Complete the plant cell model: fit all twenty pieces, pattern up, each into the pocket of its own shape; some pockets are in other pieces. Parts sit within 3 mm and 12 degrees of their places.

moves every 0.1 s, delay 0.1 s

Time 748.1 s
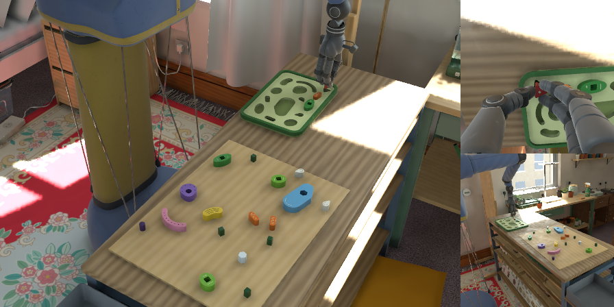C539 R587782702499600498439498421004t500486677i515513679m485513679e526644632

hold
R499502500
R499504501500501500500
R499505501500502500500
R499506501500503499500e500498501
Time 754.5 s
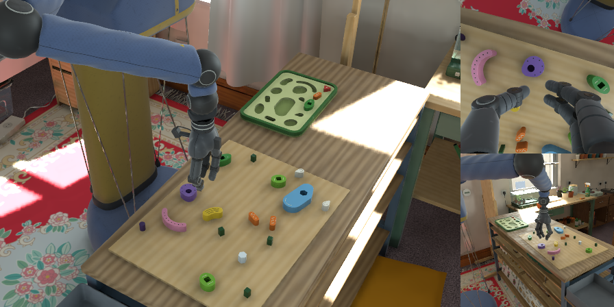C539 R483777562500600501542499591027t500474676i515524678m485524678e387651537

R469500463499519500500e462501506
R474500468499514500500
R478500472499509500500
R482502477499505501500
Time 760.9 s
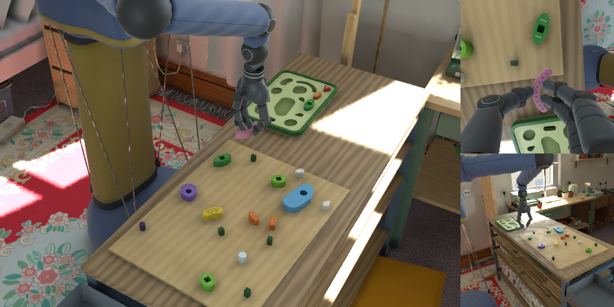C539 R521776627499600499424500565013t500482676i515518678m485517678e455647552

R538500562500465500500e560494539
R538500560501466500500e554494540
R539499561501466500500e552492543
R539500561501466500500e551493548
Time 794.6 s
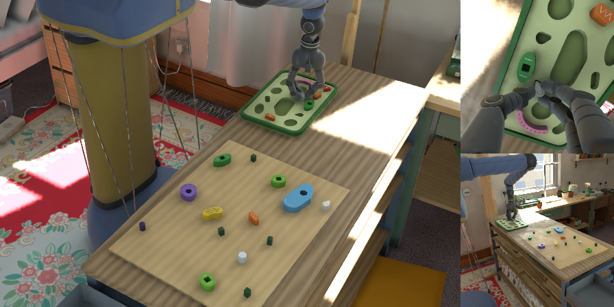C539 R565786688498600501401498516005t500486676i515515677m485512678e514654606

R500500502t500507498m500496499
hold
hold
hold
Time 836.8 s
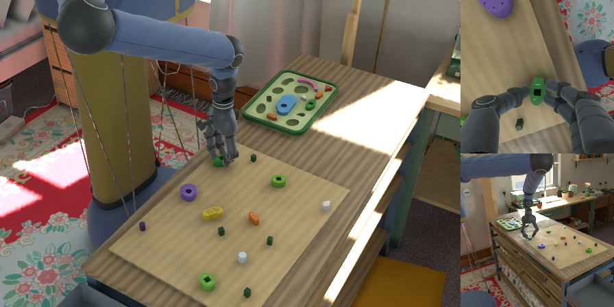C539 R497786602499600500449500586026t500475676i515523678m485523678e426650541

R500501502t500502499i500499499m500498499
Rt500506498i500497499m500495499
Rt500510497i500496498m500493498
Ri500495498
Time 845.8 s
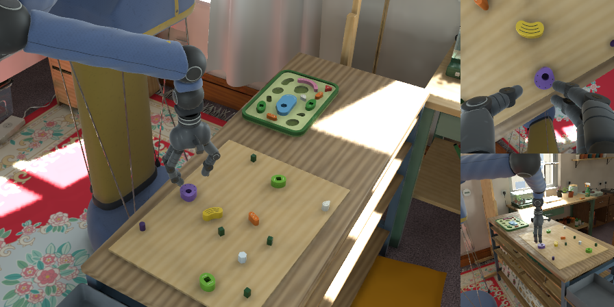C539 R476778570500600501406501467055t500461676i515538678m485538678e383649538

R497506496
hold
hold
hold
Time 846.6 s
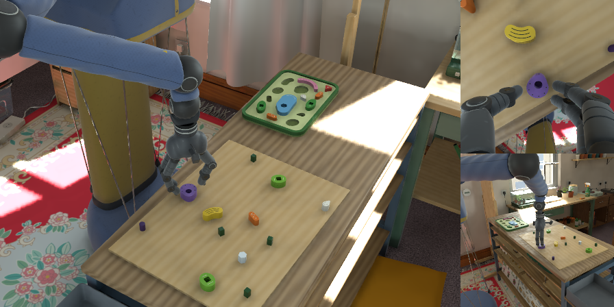C539 R474783567500600500406500467055t500461676i515538678m485538678e382651538

R500510500
R499507501
hold
hold
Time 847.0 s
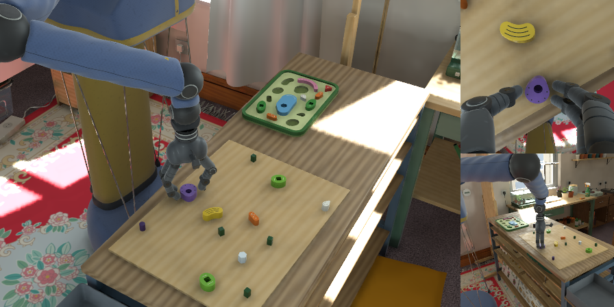C539 R474787566500600500406500467055t500461676i515538678m485538678e383653537

R500500501
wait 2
R501500502500501501500
R502500503e503494500
hold
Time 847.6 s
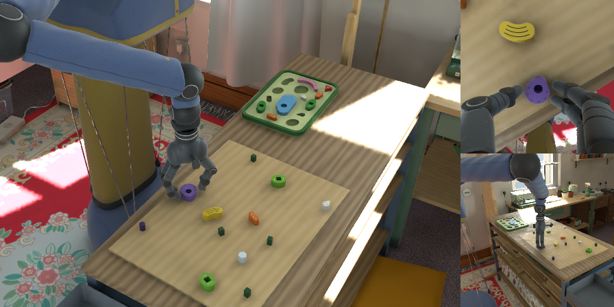C539 R474787567499600500405499468055t500461676i515538678m485538678e383653537

R500500503
hold
hold
hold
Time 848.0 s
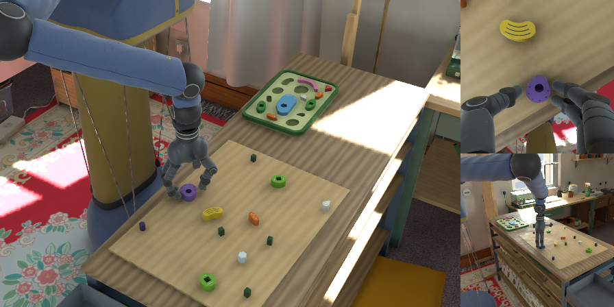C539 R474787567499600500405499468055t500461676i515538678m485538678e384652537

Rt500504500i500495500m500496500
hold
Rt500504500m500496500
Rt500504500i500495500m500496500
Rt500504500i500495500m500496500
Rt500504500m500496500
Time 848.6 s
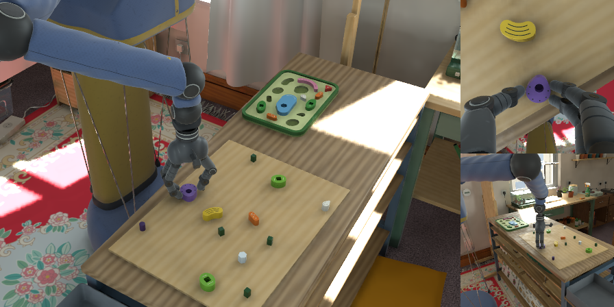C539 R474787567499600500405499468044t500466676i515532678m485533678e384652537

Rt500499500i500501500m500496500
Rt500499500i500501500m500500501
Rt500503499i500497499m500499499
Rt500508498i500494499m500497499
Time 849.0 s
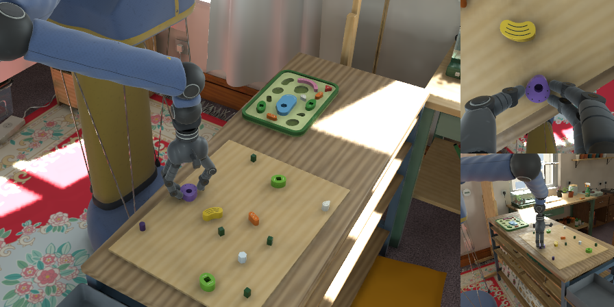C539 R474787567499600500405499468043t500466677i515532678m485531678e384652537

Rt500510498i500492498m500494498
hold
R500500501m500493498
hold
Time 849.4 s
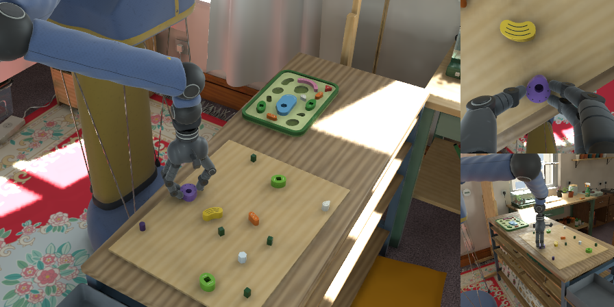C539 R474787567499600500405499468040t500468676i515530678m485530678e384652537

Rm500494499
hold
hold
R500492501
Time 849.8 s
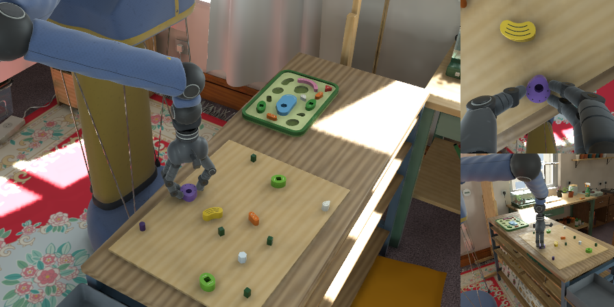C539 R475787567499600500405499468040t500468676i515530678m485530678e384652537

R501484503
R505480509500501500500
R511480517500502500500
R519484527500503500500e522487500
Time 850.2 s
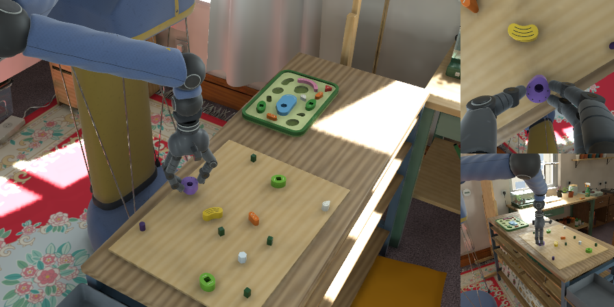C539 R476780569500600500405500469040t500468676i515530678m485530678e384650537

R525490536500505500500e534488500
R529496543500509501500e544493500
R533499549500511501500e553496502
R536500553500513500500e558497505
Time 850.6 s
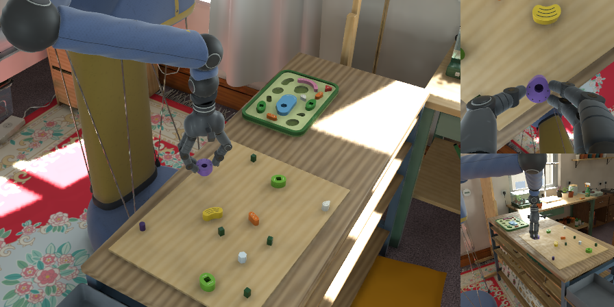C539 R487776585499600500402499479040t500468676i515530678m485530678e399647538

R537500556500514500500e561497508
R537500557500514500500e562498511
R539500557500513499500e563499515
R538500556500513499500e562500519
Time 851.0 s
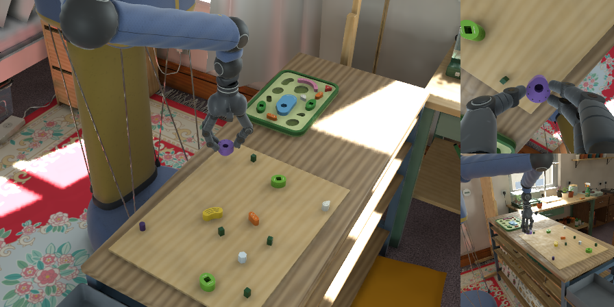C539 R502776608499600499400499499040t500468676i515530678m485530678e428647542

R538500556501514500500e559501521
R537501556501514500500e558502525
R538500557500514499500e558501528
R538500556500513499500e555502530
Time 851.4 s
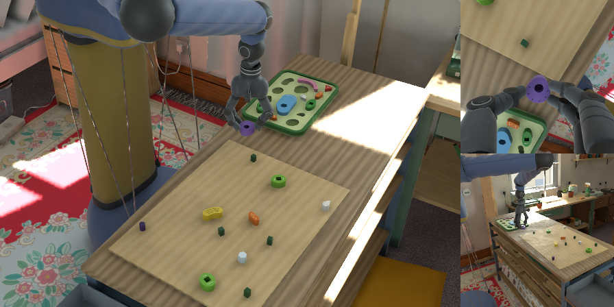C539 R518776632499600500402499519040t500468676i515530678m485530678e457649552

R537500556500513500500e554503534
R537501557500514500500e552503536
R538500556500514499500e547503536
R538500556500514499500e546504540
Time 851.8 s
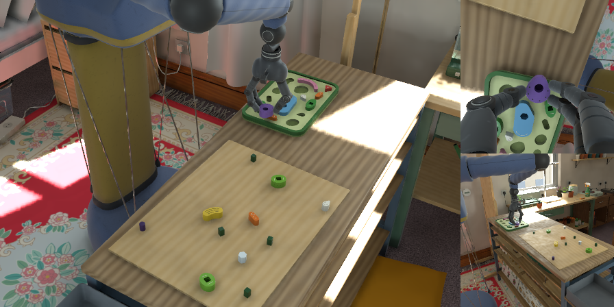C539 R534776656499600500408499539040t500468676i515530678m485530678e482652568

R536501555500513499500e543501542
R535500553500512499500e541484546
R534500550500512499500e537482546
R530499544500510499500e529492539
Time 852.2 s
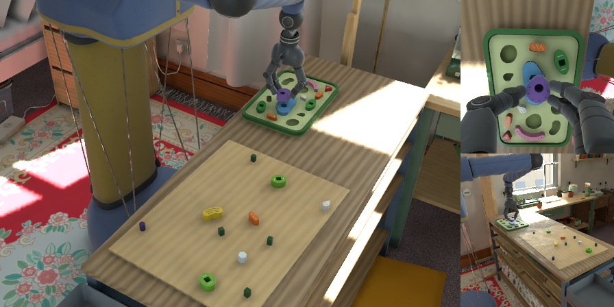C539 R549776679499600499417499556040t500468676i515530678m485530678e502652589

R526501541501509500500e524502534
R523502534501506500500e519501529
R520503530500504499500e517493528
R516505524e514482527
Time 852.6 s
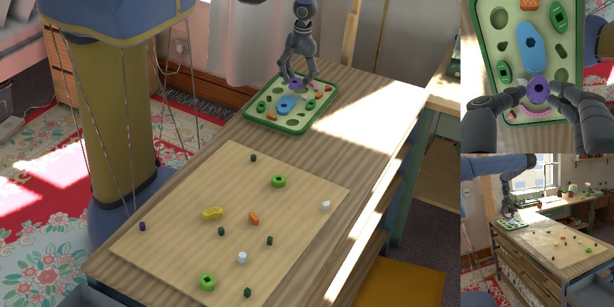C539 R560777696498600500424499565040t500468676i515530678m485530678e514652605

R512507519500501499500e510486520
R506510511e505498510
R502510504e501502501
R500508500
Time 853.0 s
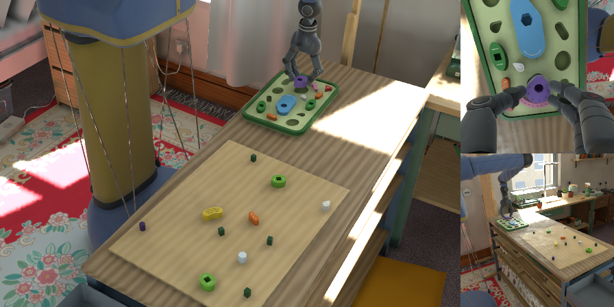C539 R564780702499600500425499566040t500468676i515530678m485530678e519650615

hold
R499501501
hold
hold
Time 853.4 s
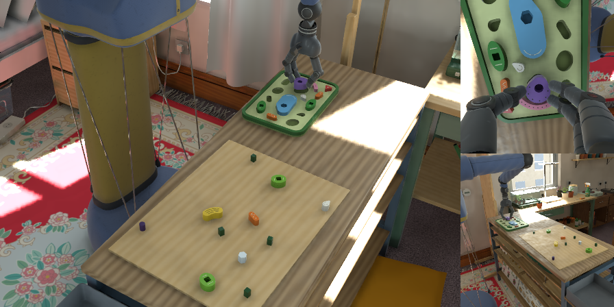C539 R564781702499600500425499566040t500468676i515530678m485530678e519651615

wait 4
R499501500
hold
hold
hold
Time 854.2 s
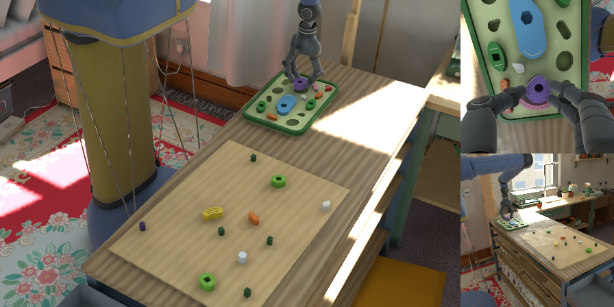C539 R564781702499600500425499566040t500468676i515530678m485530678e519651615

R500502501
R500504501
R501506501
R501506501500499499500
R501506501
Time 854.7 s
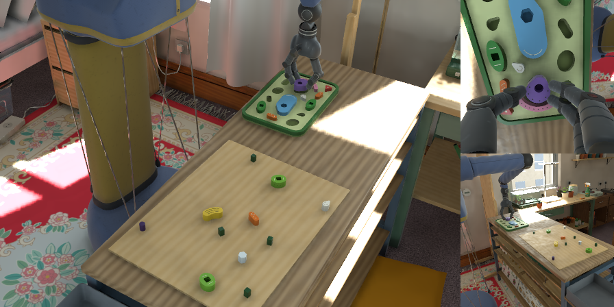C539 R565783702499600500425500566040t500468676i515530678m485530678e520652615

R500506501
R500506501
R500506500
R500507500
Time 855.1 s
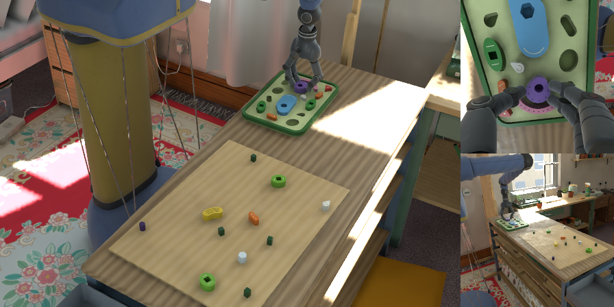C539 R565785702500600500425500566040t500468676i515530678m485530678e520654616

R499507500
hold
R499501501
hold
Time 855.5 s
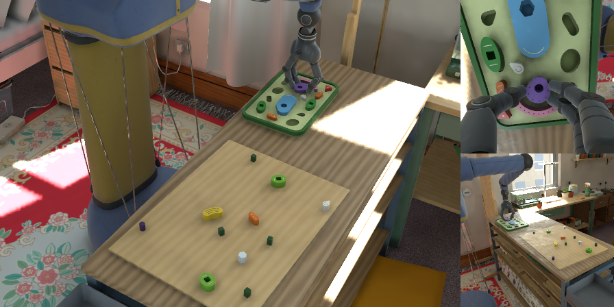C539 R565787702500600500425500566040t500468676i515530678m485530678e520655616

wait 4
R500501500t500507498i500494499m500496499
Rt500503500i500497500m500498500
Rt500499500i500501500m500501500
Rt500498500i500502500m500502500
Rt500497500i500503500m500503500
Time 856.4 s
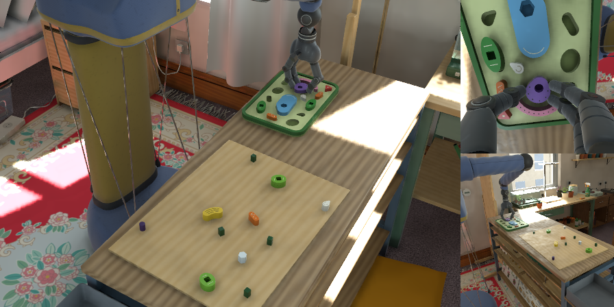C539 R565787702500600500425500566042t500467677i515531678m485531678e520655616

Rt500497500i500503500m500503500
Ri500503500
Rt500498500i500503500m500502500
Rm500502500
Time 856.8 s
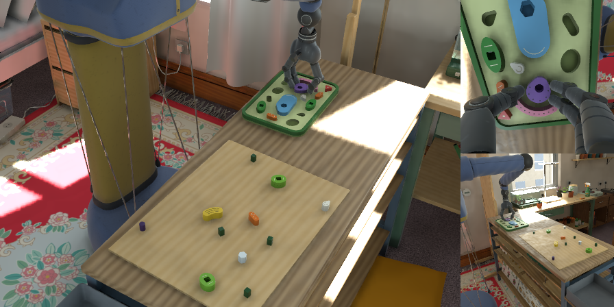C539 R565787702500600500425500566047t500464676i515534678m485534678e520655616

R499500501
R499499501
R500493501
R500486500
R496481492
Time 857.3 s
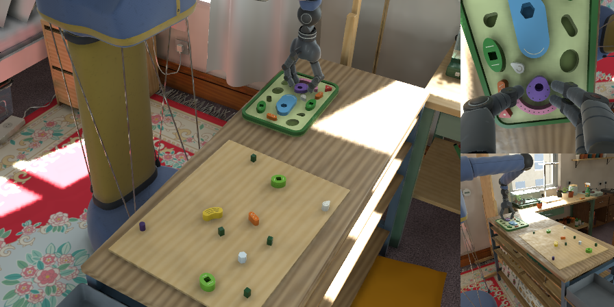C539 R565785702500600500425500566049t500463676i515535678m485535678e520654615

R492481482501501500500
R488487470501503500500
R485493460500506500500
R482497451500509501500e471490458
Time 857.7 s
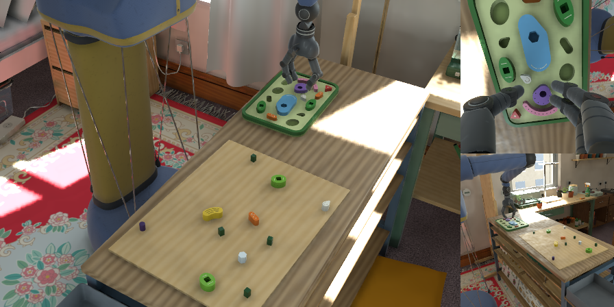C539 R562778692501600501427500568049t500463676i515535678m485535678e515649607

R479499445500512501500e466489455
R477501441500515501500
R476501438500517500500
R476501437500518500500
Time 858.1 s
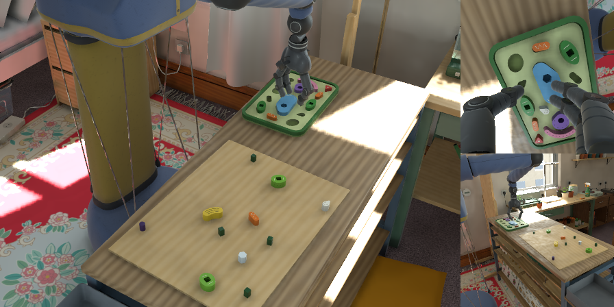C539 R553777667500600501441499581049t500463676i515535678m485535678e501647588

R476501436499518501500e453494457
R477502438499518501500e452492460
R477501438499518501500e451494463
R476501437500517501500e448496465
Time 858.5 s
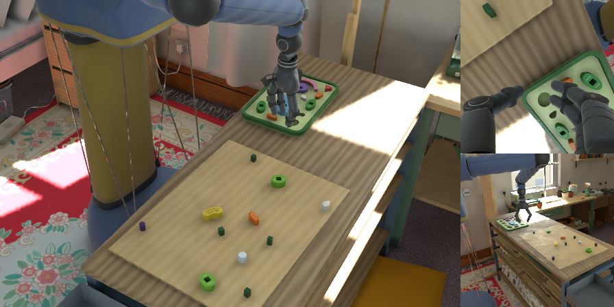C539 R543777640501600501465499594049t500463676i515535678m485535678e481647568

R476501436500517501500e447496468
R476501437499517500500e448496472
R477500438499518500500e447496474
R477500438499518500500e449497478
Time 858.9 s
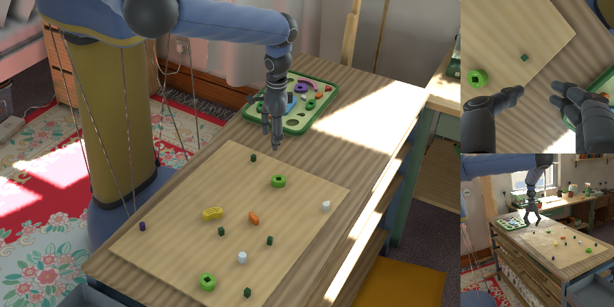C539 R534778612500600501490499600049t500463676i515535678m485535678e458647553

R477500437499518500500e450497481
R476501437500518501500e451498483
R476501438500517501500e454499486
R475501436499518500500e454499488
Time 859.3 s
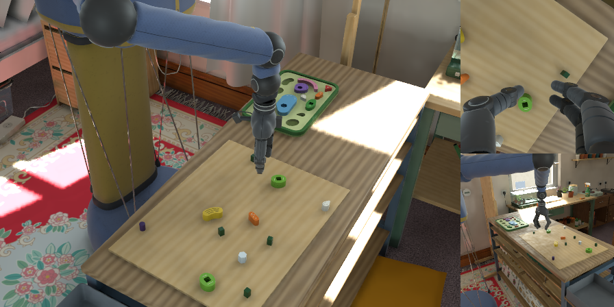C539 R524778584500600501517499599049t500463676i515535678m485535678e437648544

R476501437499518500500e457500490
R476500437499518500500e460501492
R476500437499518500500e464501494
R476500438499517500500e469499496
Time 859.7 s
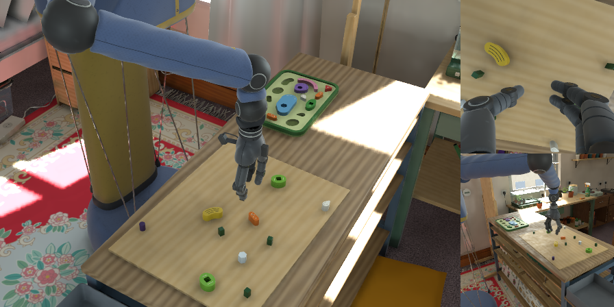C539 R514778556500600501542499591049t500463676i515535678m485535678e419649539

R476500437499517501500
R477500438499517501500
R477500437499518500500e479503498
R477500441499517500500e485500499
